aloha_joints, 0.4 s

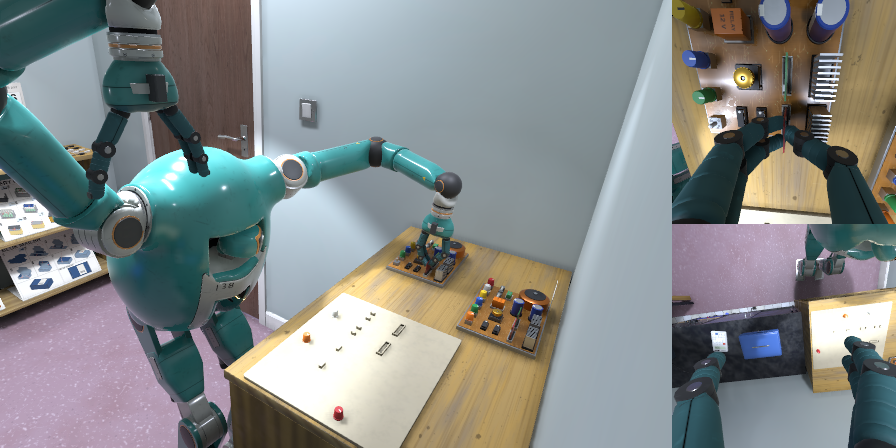R joints 29 146 29 86 -31 113 121, 329 -291 448, 0 0 -100, 0 100 0, 126, tips 0 -75 146, 12 74 147, -12 74 147. L joints 66 97 -44 99 -80 88 24, 448 453 61, -7 -2 -100, 100 4 -7, 0, tips 0 7 145, 12 -6 146, -12 -5 147. Torso joints 404. Base. Camera 850 -575 624, -54 74 -40, 79 61 5
[1.149, 1.697, -0.760, 1.730, -1.401, 1.537, 0.427, 0.00, 0.000, 0.007, 0.145, 0.012, -0.006, 0.146, -0.012, -0.005, 0.147, 0.502, 2.554, 0.506, 1.501, -0.539, 1.971, 2.111, 1.00, 0.000, -0.075, 0.146, 0.012, 0.074, 0.147, -0.012, 0.074, 0.147, 0.404, 0.000, 0.000, 0.000]

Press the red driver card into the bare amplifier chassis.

[1.134, 1.692, -0.768, 1.732, -1.407, 1.518, 0.427, 0.00, 0.000, -0.012, 0.134, 0.012, 0.009, 0.139, -0.012, 0.012, 0.138, 0.499, 2.557, 0.508, 1.498, -0.537, 1.971, 2.110, 1.00, 0.000, -0.075, 0.146, 0.012, 0.074, 0.147, -0.012, 0.074, 0.147, 0.404, 0.000, 0.000, 0.000]
